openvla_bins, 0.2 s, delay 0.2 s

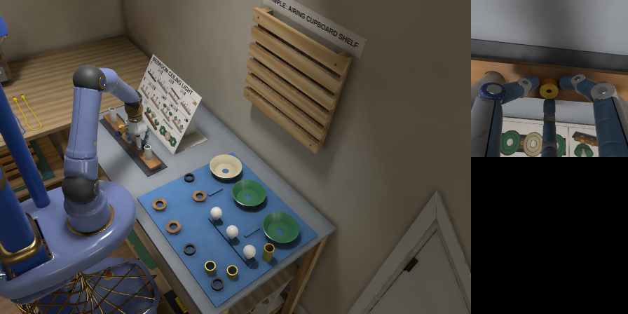R -432 -55 1646, -9 71 70, -28 -69 66, 33, tips 0 -25 147, 21 12 146, -21 12 147. Base. Camera 1200, 8 -71 -70

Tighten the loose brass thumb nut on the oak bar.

128 127 128 135 63 63 59 128 128 128 128 128 128 128 128 128 128 128 128
